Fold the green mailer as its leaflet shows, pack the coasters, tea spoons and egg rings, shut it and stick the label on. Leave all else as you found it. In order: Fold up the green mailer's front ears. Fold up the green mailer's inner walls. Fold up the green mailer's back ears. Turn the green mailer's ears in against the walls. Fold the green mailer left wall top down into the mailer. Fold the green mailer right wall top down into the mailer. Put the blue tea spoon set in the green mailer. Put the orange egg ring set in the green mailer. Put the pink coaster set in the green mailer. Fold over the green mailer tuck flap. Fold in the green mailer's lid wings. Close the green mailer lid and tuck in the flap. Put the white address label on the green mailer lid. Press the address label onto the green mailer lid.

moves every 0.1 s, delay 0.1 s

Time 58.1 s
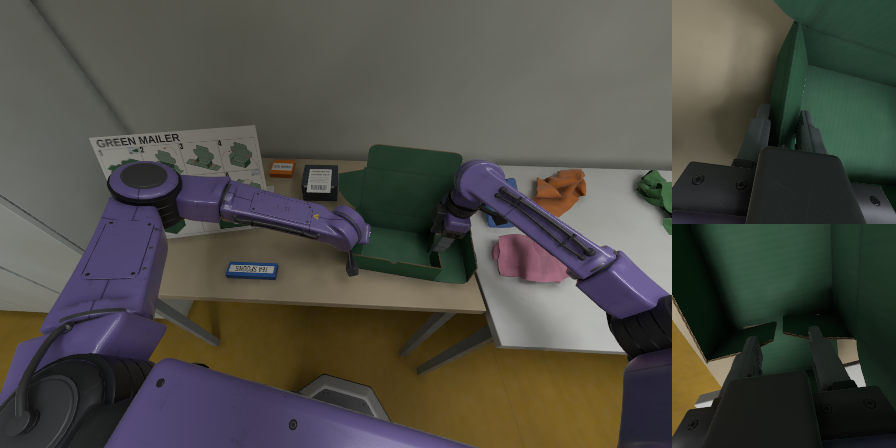C552 R567637345495600502519499598052e612588272 L513645353519584551598489482029e424571323 E513552

L484508513502500515500e511498502
Re499508499 L483505511503499518506e517495502
L486506508503499516500
L491508506
L494513505
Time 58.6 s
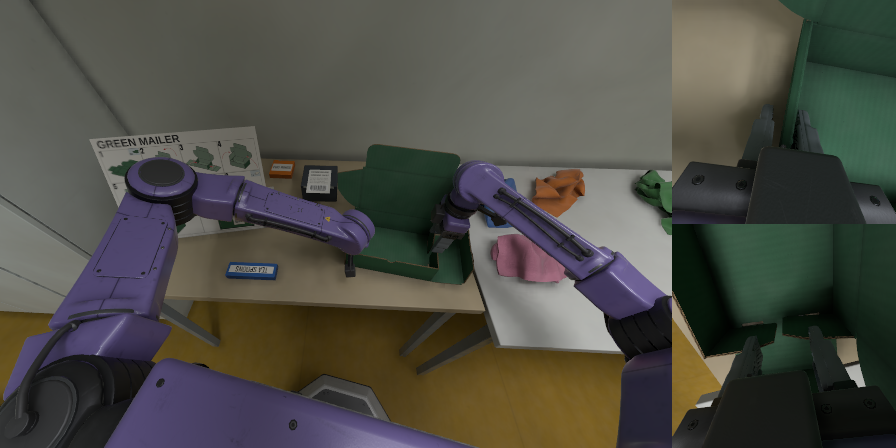C552 R567637345495600502519499598052e611589272 L508647356502583555598511481024e429570324 E513552

R500513501 L494517505
L495518505
L495516504
L496517504
R500513501 L496518504
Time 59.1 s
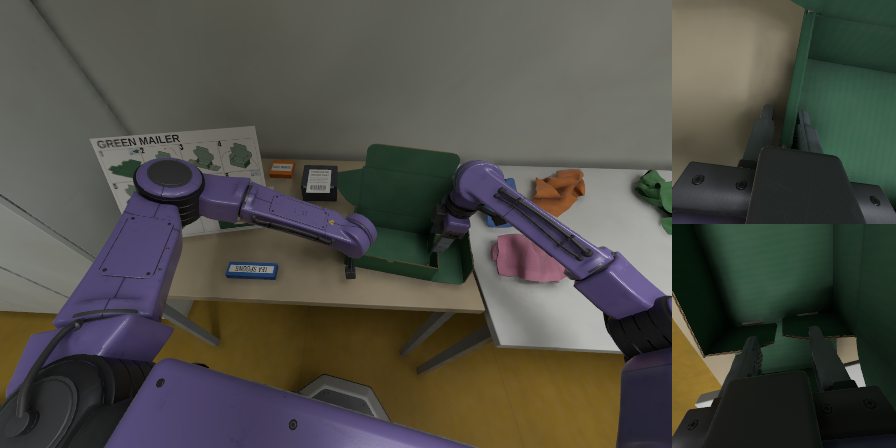C552 R567637345495600502519499598052e611589273 L508650357500583556597513481023e431571325 E513552

L497517505
L497515505501499502505
hold
L498514505
hold
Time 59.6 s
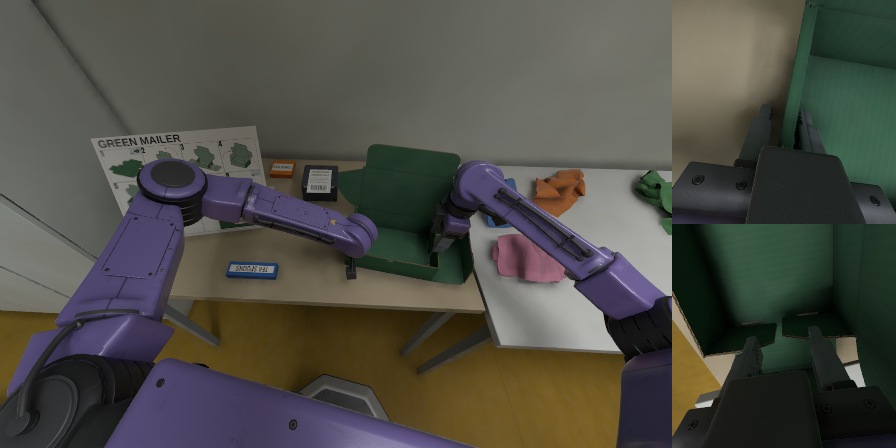C552 R567637345495600502519499598052e612589273 L508651356499584554597513481028e432572325 E513552

hold
hold
hold
L499514505
L500515504
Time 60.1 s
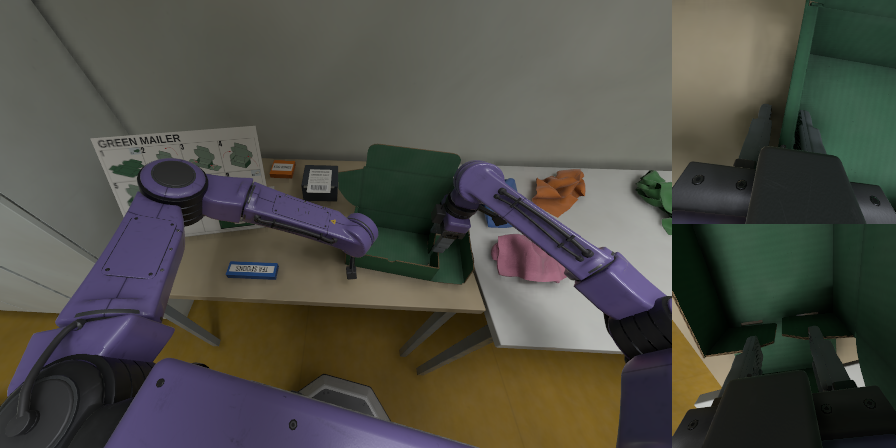C552 R567637345495600502519499598052e612589273 L508651356499584554597513481028e433572325 E513552

hold
hold
hold
hold
hold
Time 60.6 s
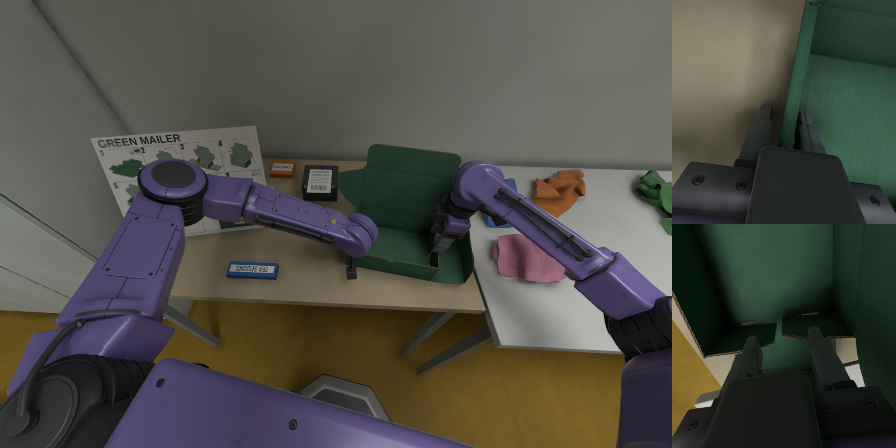C552 R567637345496600502519499598052e612589272 L509651356499585553597513481028e433572325 E513552

L501512503502500497494
R501511500 L502509503502501493500
R502500499 L502506502501502491500e482510498
R504487497498502501540 L502505502501502491489e482510498
R505477496498513502540e504493498 L501505502502501493500e488507498
